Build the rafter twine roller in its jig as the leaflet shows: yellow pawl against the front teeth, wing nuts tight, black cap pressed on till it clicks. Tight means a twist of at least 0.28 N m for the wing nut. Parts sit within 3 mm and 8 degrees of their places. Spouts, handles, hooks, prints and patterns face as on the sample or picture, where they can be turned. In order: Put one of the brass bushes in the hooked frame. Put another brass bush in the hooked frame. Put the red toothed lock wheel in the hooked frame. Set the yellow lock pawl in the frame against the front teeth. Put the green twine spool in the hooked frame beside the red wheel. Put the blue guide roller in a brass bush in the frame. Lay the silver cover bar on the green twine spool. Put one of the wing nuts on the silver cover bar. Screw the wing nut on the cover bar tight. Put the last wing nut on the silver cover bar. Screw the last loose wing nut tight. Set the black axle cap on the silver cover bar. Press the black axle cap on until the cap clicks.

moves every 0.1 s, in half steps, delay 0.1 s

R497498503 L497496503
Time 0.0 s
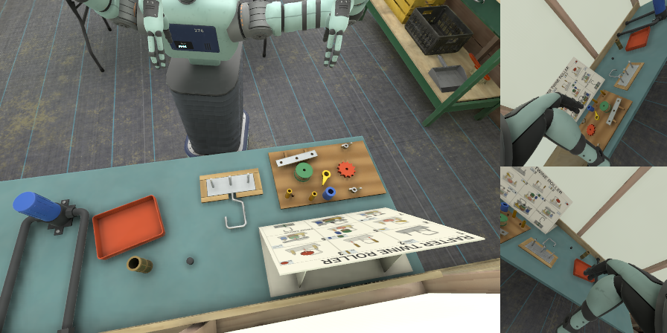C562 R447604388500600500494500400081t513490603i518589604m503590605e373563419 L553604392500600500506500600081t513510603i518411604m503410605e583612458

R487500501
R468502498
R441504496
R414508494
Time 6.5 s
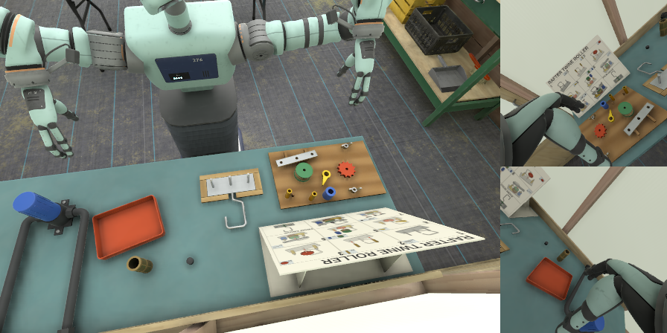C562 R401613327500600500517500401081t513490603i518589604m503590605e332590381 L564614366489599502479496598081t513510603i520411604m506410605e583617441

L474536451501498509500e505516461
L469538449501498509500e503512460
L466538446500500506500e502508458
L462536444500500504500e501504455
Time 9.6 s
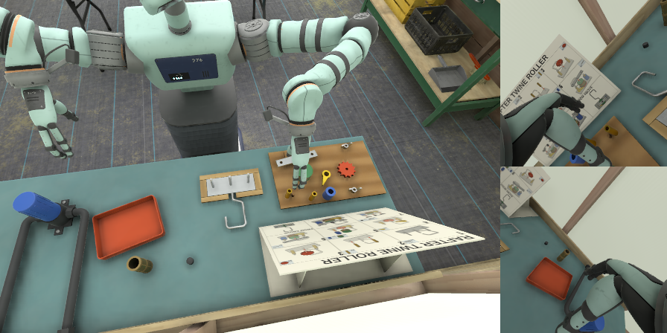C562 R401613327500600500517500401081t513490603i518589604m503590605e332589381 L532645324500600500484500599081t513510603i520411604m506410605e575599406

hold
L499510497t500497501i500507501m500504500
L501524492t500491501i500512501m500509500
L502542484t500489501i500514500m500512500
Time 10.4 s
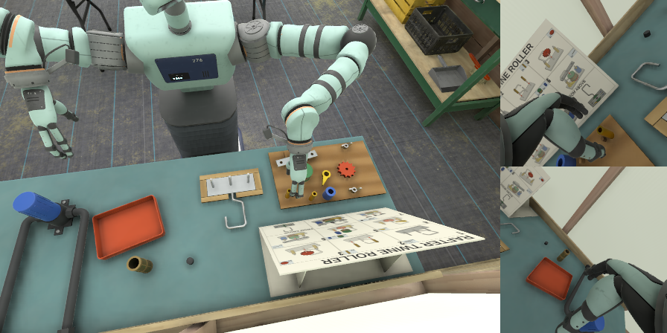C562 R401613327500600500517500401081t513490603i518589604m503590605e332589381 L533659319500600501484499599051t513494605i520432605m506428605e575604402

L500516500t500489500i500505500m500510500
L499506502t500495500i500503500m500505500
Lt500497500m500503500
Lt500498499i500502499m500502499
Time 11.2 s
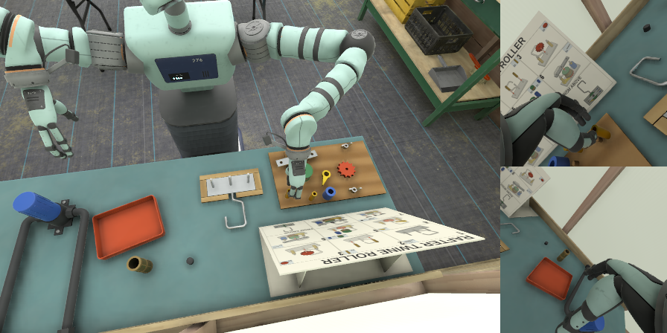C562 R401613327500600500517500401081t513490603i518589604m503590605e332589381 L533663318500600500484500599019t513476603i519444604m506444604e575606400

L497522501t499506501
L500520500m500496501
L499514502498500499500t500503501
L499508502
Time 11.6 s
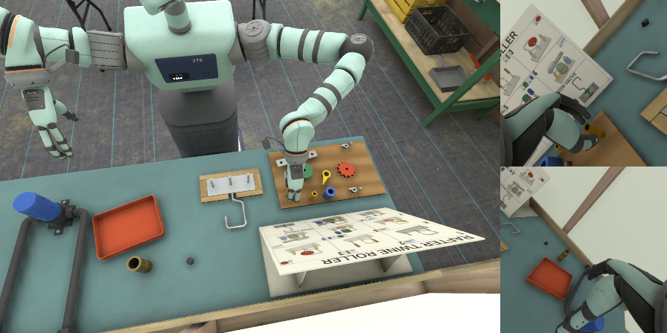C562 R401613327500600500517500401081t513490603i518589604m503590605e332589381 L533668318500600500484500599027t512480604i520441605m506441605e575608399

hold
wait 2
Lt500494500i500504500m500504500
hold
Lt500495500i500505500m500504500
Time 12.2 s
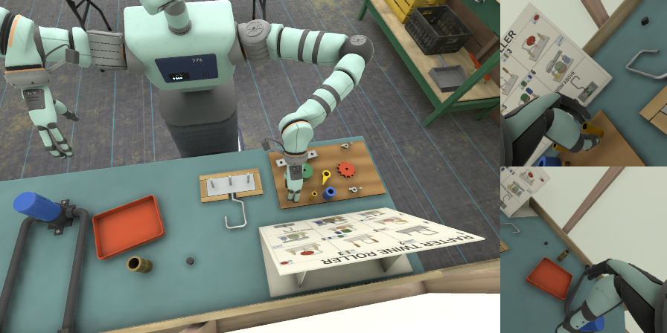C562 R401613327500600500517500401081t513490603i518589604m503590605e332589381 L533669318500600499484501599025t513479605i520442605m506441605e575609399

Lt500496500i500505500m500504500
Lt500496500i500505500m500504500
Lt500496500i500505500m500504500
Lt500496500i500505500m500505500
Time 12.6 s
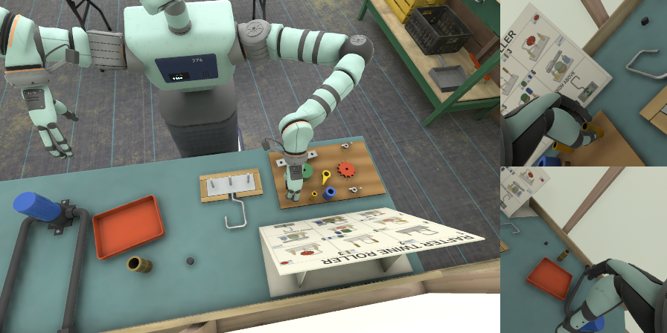C562 R401613327500600500517500401081t513490603i518589604m503590605e332589381 L533669318500600499484501599013t513473605i520448605m506447605e575609399

Lt500501500i500505500m500499500
Lt500498499i500501499m500501499
Lt501493498i499501499m500503499
Lt501489497i499502499m500504499
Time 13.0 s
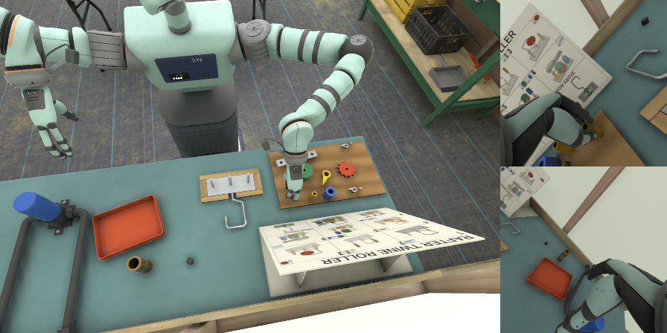C562 R401613327500600500517500401081t513490603i518589604m503590605e332589381 L533669318500600499484501599011t513473605i521452606m506448605e575609399

Lt501492498
L499488502i499504499
L501470503t500493498m499504498
L499446502
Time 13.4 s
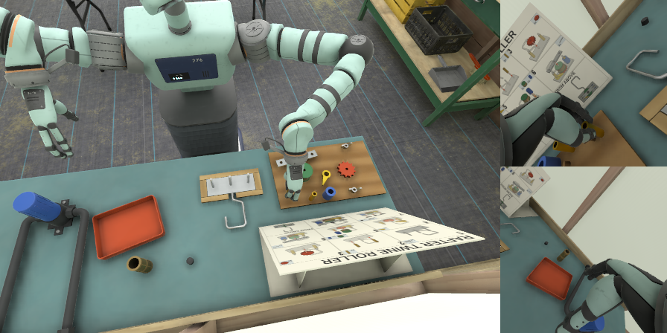C562 R401613327500600500517500401081t513490603i518589604m503590605e332589381 L533669318500600499484501599009t513471604i520451605m506448605e575609399

L495422502
L474422507t501491497m500504498e486466492
L440436511t501490497i499505498m500505498
L414454511
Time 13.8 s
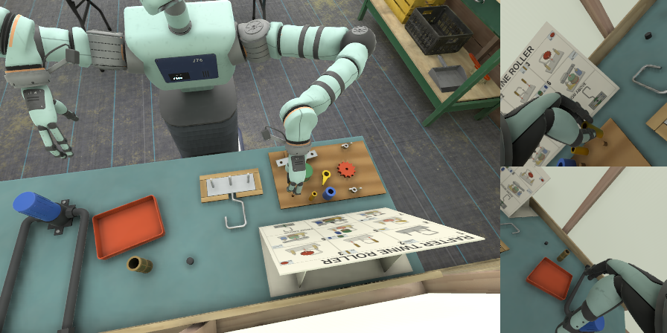C562 R401613328500600500517500401081t513490603i518589604m503590605e332589381 L529653319500600499484501599008t513471604i520451605m505449605e573601398

L401470512
L396478513
L395478514
L395478516
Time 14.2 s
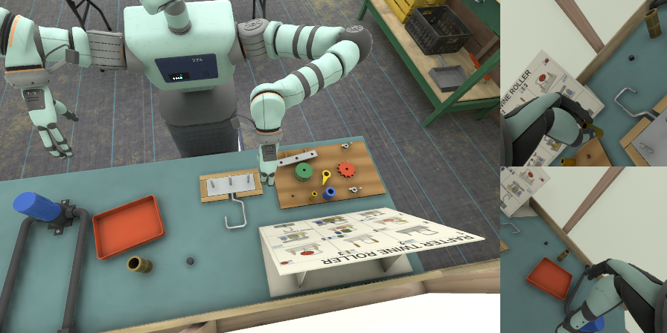C562 R401613327500600500517500401081t513490603i518589604m503590605e332589381 L507647321501600499484501599008t513471604i520452605m505449605e563596386

L395478516502500501500
L395478514
L398480513
L415502514
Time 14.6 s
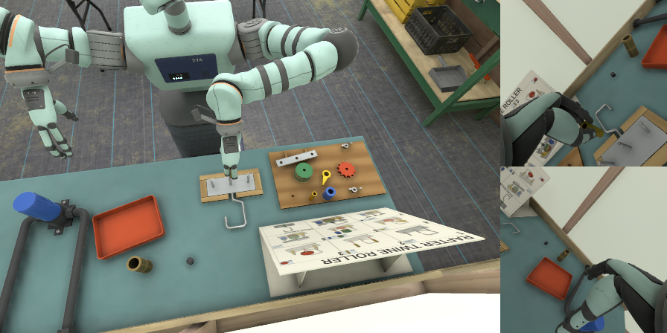C562 R401613327500600500517500401081t513490603i518589604m503590605e332589381 L484643324501600500483500599008t513471604i520452605m505449605e547589374

L449534510
L478546506
L495536502
L501520503
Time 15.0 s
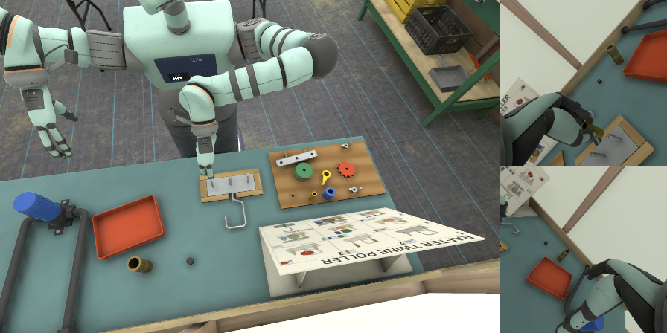C562 R401613327500600500517500401081t513490603i518589604m503590605e332589381 L474649325501600500483500599008t513471604i520452605m505449605e541591370

hold
hold
hold
hold
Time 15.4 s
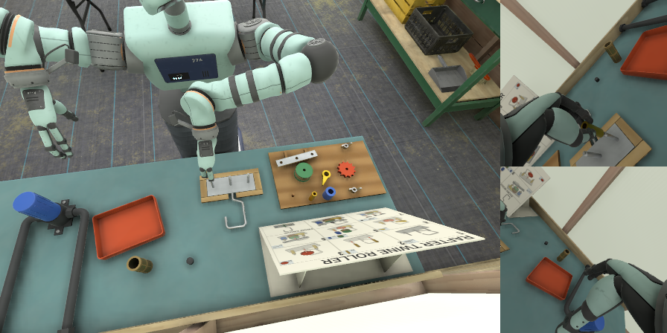C562 R401613327500600500517500401081t513490603i518589604m503590605e332589381 L473652325500600500483500599008t513471604i520452605m505449605e540593369

hold
Lt500490497
L504496501
hold
hold
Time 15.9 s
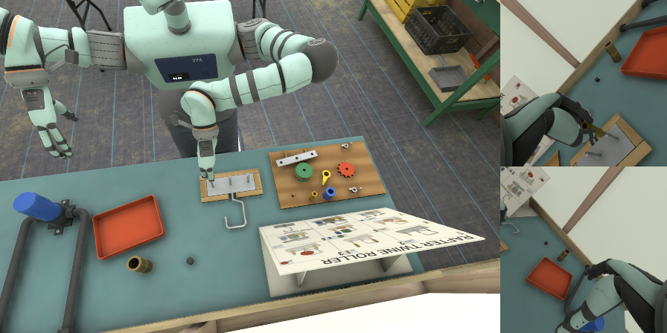C562 R401613327500600500517500401081t513490603i518589604m503590605e332589381 L474652325500600500483500599008t512470604i520452605m505449605e541593369

hold
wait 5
L499504502
L497510503
L499512504
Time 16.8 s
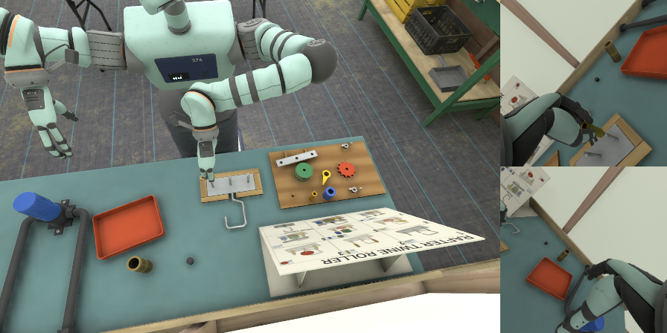C562 R401613327500600500517500401081t513490603i518589604m503590605e332589381 L474653325500600500484500599008t512470604i520452605m505449605e541593369

L501508503
L501508503
L501508503
L501504503
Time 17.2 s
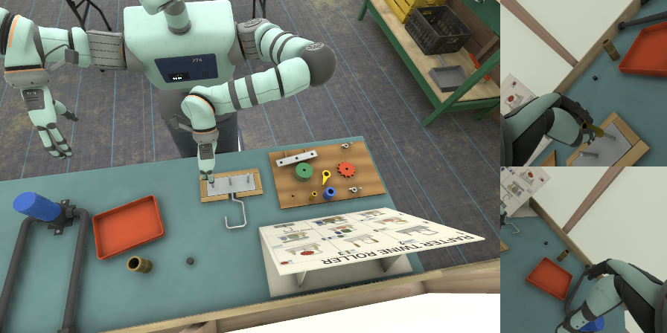C562 R401613327500600500517500401081t513490603i518589604m503590605e332589381 L473656325500600500483500599008t512470604i520452605m505449605e540595368

hold
hold
L501514503
L501532503
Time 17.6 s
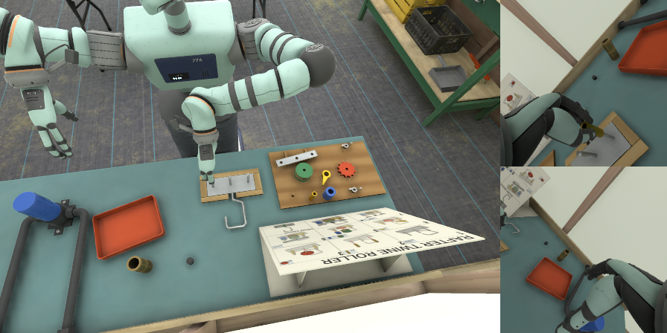C562 R401613327500600500517500401081t513490603i518589604m503590605e332589381 L473658325500600500484500599008t512470604i520452605m505449605e540596367

L501544503
L501548503
L500538504
L500524504
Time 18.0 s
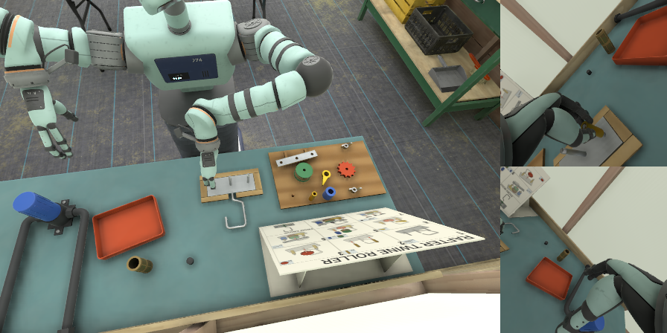C562 R401613327500600500517500401081t513490603i518589604m503590605e332589381 L473668325500600500483500599008t512471604i520452605m505449605e539602365

L501510503
hold
hold
hold
Lt500495499i500502500m500503499
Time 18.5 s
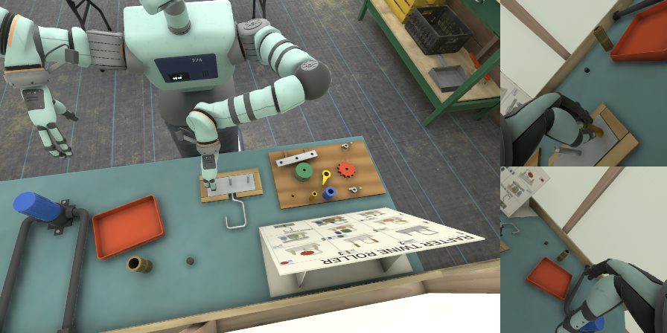C562 R401613327500600500517500401081t513490603i518589604m503590605e332589381 L473669325500600500484500599008t512471604i520452605m505449605e539603364

Lt501500500i500501500m500501500
L501496503t500501500i500499500m500499500
Lt500501500i500498500m500498500
Lt500501500i500497500m500497500
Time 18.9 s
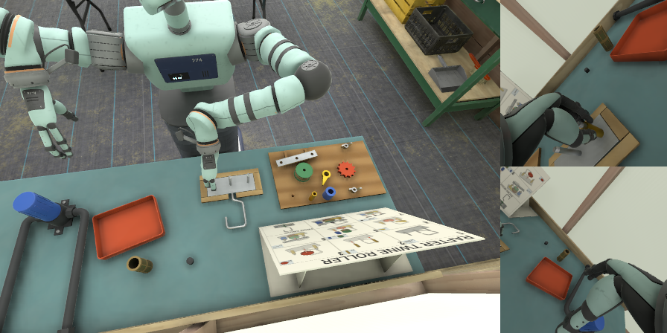C562 R401613327500600500517500401081t513490603i518589604m503590605e332589381 L473669325500600500483500599011t512473605i520451605m505448605e539603364

Lt500502500i500497500m500497500
Lt500508500i500492500m500493500
Li500492500m500495500
hold
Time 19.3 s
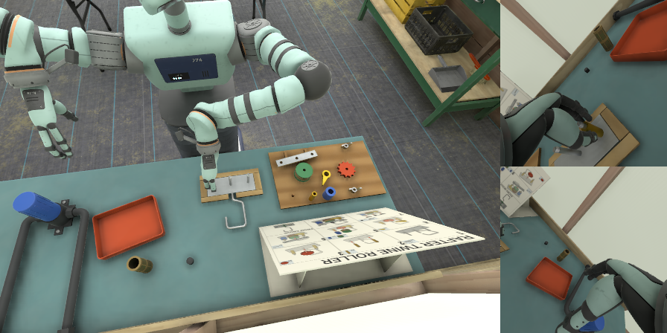C562 R401613327500600500517500401081t513490603i518589604m503590605e332589381 L473669325500600500483500599021t512477605i520445605m505442605e539603364

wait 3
Lt501500500
L501496503
L501486503
L501468503
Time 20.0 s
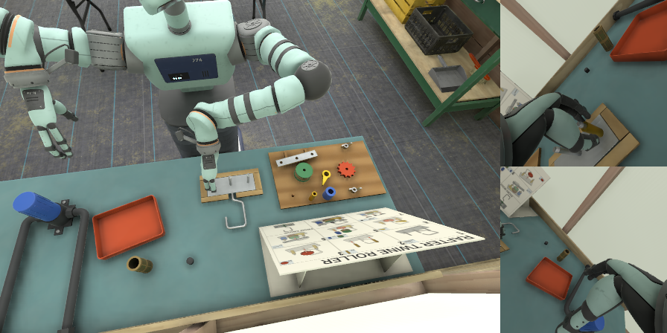C562 R401613327500600500517500401081t513490603i518589604m503590605e332589381 L473669325500600500483500599027t513481605i520441605m505441605e539603364

L504446501
L508424501
L530428499
L568456497
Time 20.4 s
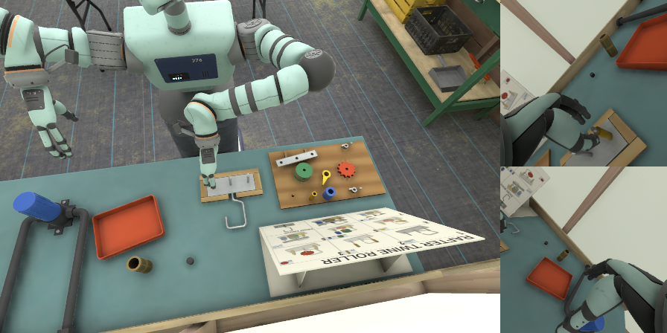C562 R401613327500600500517500401081t513490603i518589604m503590605e332589381 L474659325500600500484500599027t513481605i520441605m505441605e541596367

L595482493
L608498489
L608504489
L607504491
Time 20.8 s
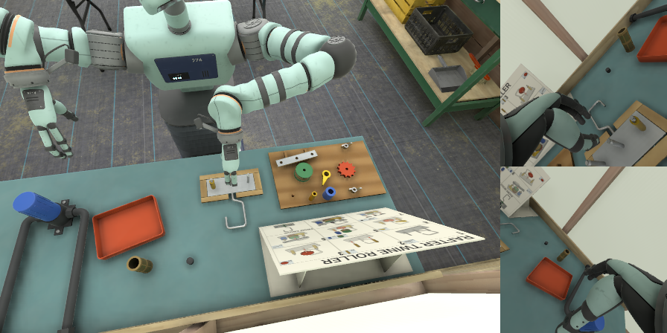C562 R401613327500600500517500401081t513490603i518589604m503590605e332589381 L492653323500600500484500599027t513481605i520441605m505441605e556597378

L607504491
L605504490
L605504490e541512559
L608504489e534508556
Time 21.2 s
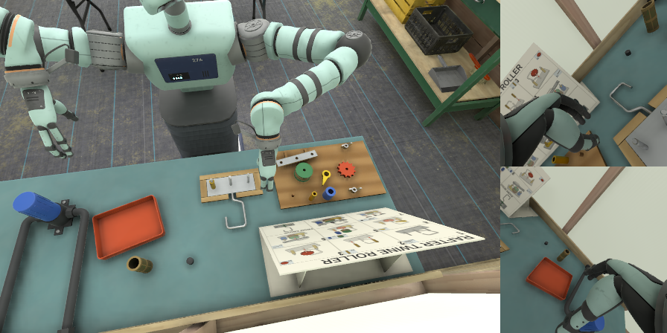C562 R401613327500600500517500401081t513490603i518589604m503590605e332589381 L518655320500600500484500599027t513481605i520441605m505441605e571602395

L605504490
L605504490
L598510491
L585518493
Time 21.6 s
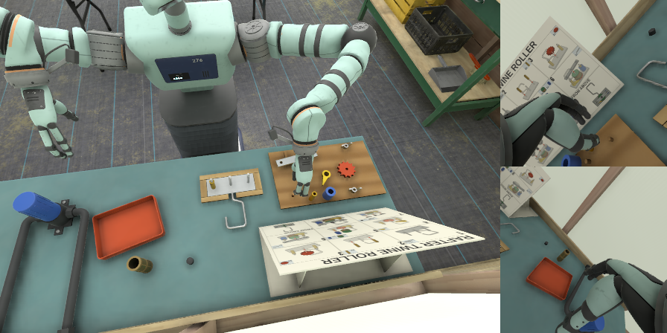C562 R401613327500600500517500401081t513490603i518589604m503590605e332589381 L542657318500600500484500599027t513481605i520441605m505441605e577604406

L558524495
L526524500
L504516501
L497504501
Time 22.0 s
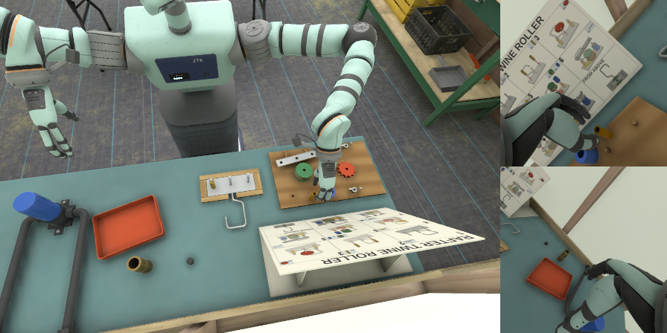C562 R401613327500600500517500401081t513490603i518589604m503590605e332589381 L553663317500600501484499599027t513481605i520441605m505441605e578607407

hold
hold
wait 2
L496496500
hold
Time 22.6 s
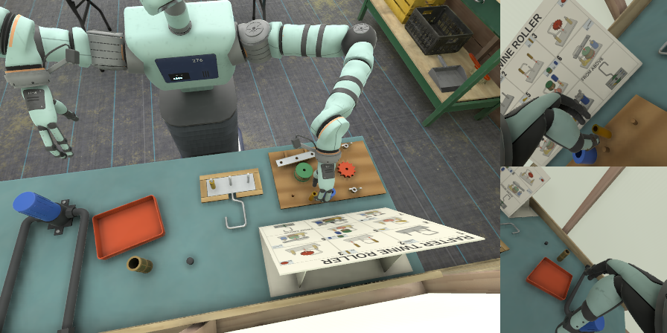C562 R401613327500600500517500401081t513490603i518589604m503590605e332589381 L552663316500600500483500599027t513481605i520441605m505441605e578607407

hold
hold
L497508503
L495520502
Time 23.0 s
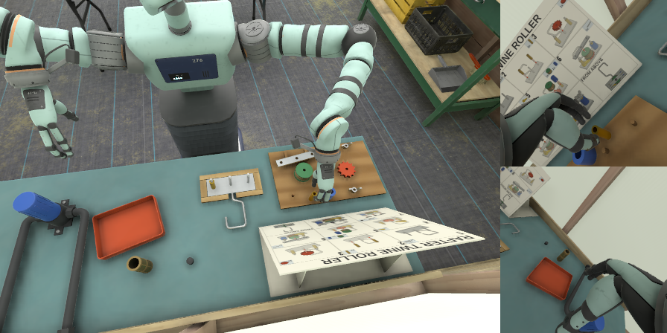C562 R401613327500600500517500401081t513490603i518589604m503590605e332589381 L552663316500600500483500599027t513481605i520441605m505441605e578607407

L496524500
L497522501
L499516502
L501510503
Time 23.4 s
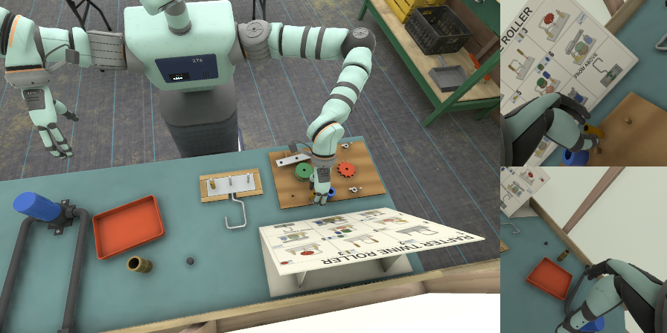C562 R401613327500600500517500401081t513490603i518589604m503590605e332589381 L551669316500600500484500599027t513481605i520441605m505441605e578608406

hold
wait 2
Lt500494500i500505500m500505500
hold
Lt500494500i500505500m500505500
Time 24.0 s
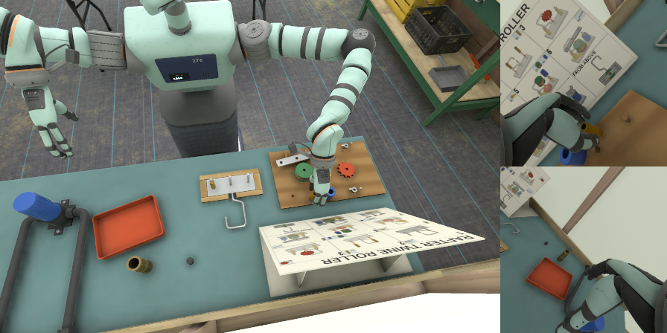C562 R401613327500600500517500401081t513490603i518589604m503590605e332589381 L551670316500600500484500599025t513479605i520442605m505442605e578609406

Lt500495500i500505500m500505500
Lt500495500i500505500m500505500
Lt500495500i500506500m500505500
Lt500499500i500506500m501500500
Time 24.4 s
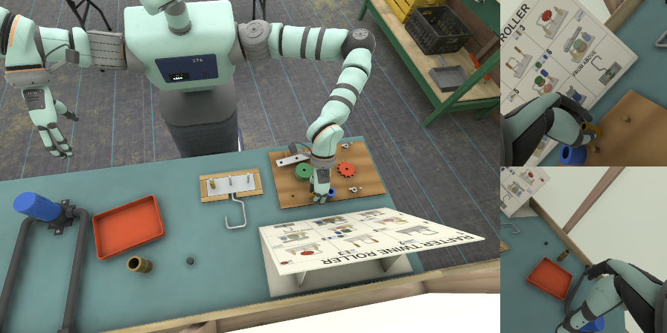C562 R401613327500600500517500401081t513490603i518589604m503590605e332589381 L551670316500600500484500599011t513472605i520450606m505448606e578609406

Li500506499
Li500505500m500500499
Lt500492498i499501499m500504498
Lt501488496i498502498m499506498
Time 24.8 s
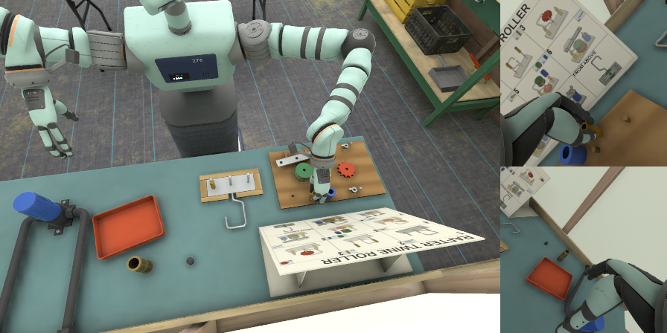C562 R401613327500600500517500401081t513490603i518589604m503590605e332589381 L551670316500600500483500599010t513473605i521454606m506448606e578609406

Lt501490497i499501499
L499488502t501490497i499503499
L499470502i499504499m500506498
L497448501i499505498
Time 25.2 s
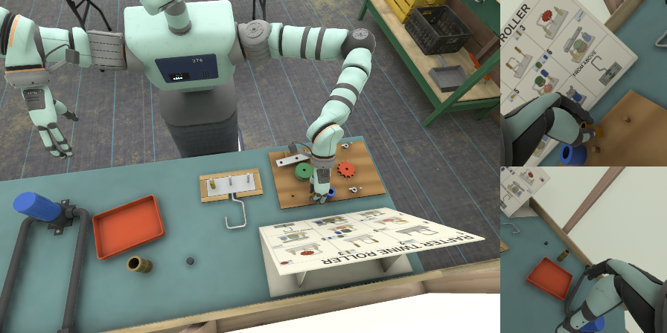C562 R401613327500600500517500401081t513490603i518589604m503590605e332589381 L551668316500600500484500599007t513470605i520453606m505449606e578608406

L495428502
L477426508e493472502
L446440517
L419460524t500490497m500507498
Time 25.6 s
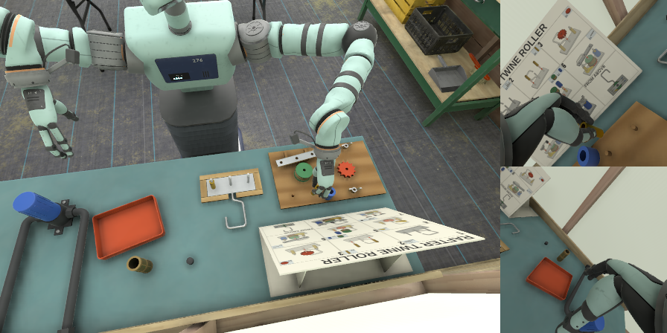C562 R401613327500600500517500401081t513490603i518589604m503590605e332590381 L548655317500600500483500599007t513470605i520454605m505449606e577603407

L407476528t500488496m500507497
L402486530
L400488529
L400488529499500502500
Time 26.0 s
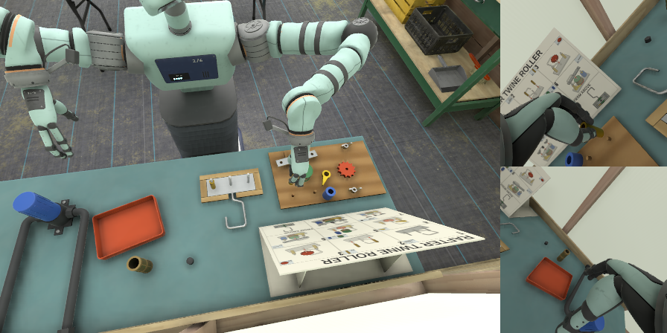C562 R401613327500600500517500401081t513490603i518589604m503590605e332590381 L527650323501600500483500599006t513470605i520454605m505449606e573600400

L400488529
L407494528
L419502524
L443510518
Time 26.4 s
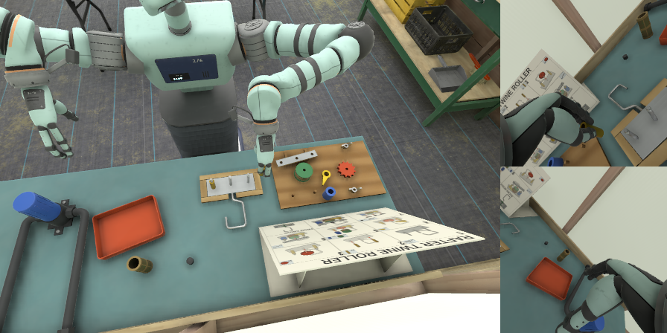C562 R401613327500600500517500401081t513490603i518589604m503590605e332590381 L506649329500600500483500599006t513470605i520454605m505449606e566597390

L475516509
L496512505
L501504503
hold
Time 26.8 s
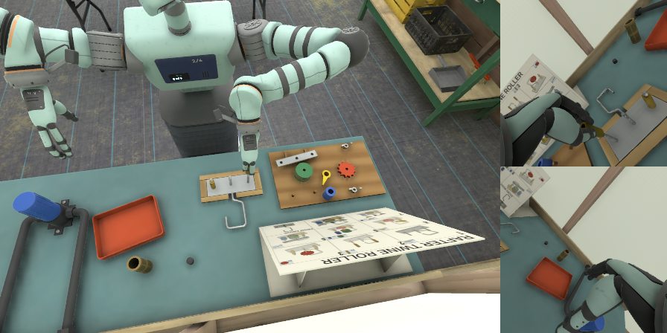C562 R401613327500600500517500401081t513490603i518589604m503590605e332590381 L501652330500600500483500599006t513470605i520454605m505449606e564597387

L501498503
hold
hold
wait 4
L497504501497500492500e489492489
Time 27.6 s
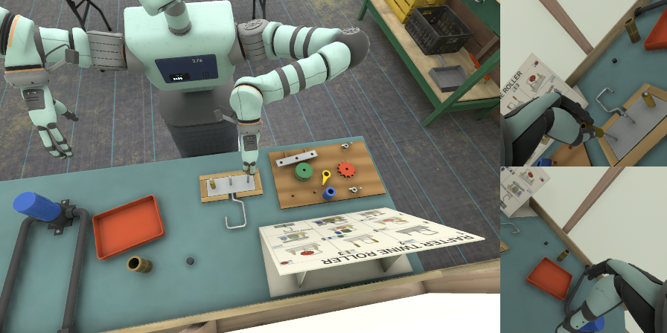C562 R401613327500600500517500401081t513490603i518589604m503590605e332590381 L501652330500600500483500599006t513470605i520454605m505449606e564597387

L496512500495500485500
L496514500498500488500
L499516502
L501524503
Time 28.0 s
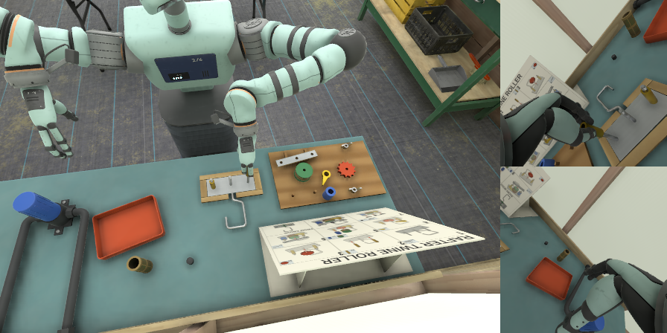C562 R401613327500600500517500401081t513490603i518589604m503590605e332589381 L501656330507600498484503599006t513470605i520454605m505449606e561596384

L501536503
L501546503
L499550502
L499540502
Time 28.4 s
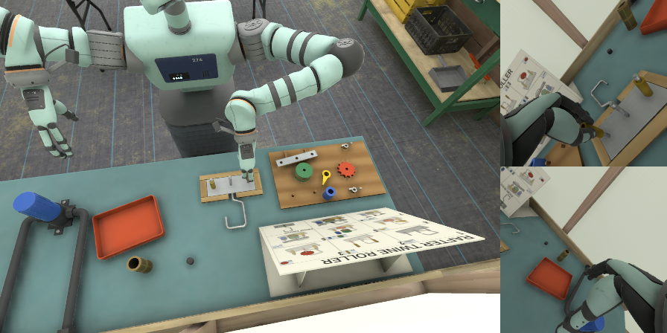C562 R401613327500600500517500401081t513490603i518589604m503590605e332589381 L501666330507600498483503599006t513470605i520454605m505449606e561602381

L501526503
L500512504
hold
hold
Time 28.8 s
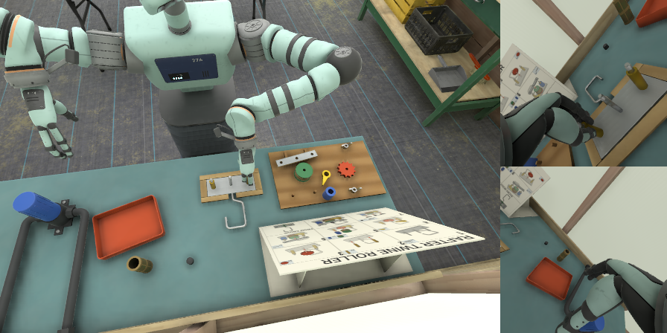C562 R401613327500600500517500401081t513490603i518589604m503590605e332589381 L501670330507600498484503599006t513470605i520454605m505449606e561605380

Lt499489496i499503499m499508496
hold
hold
hold
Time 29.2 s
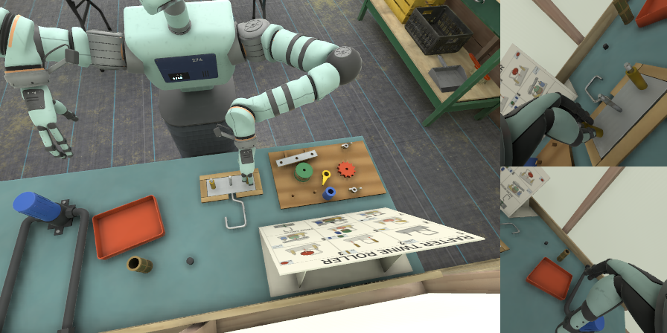C562 R401613327500600500517500401081t513490603i518589604m503590605e332589381 L501670330507600498484503599006t513470604i520454605m505449605e561605380

L502498501
hold
L501498503
hold
hold
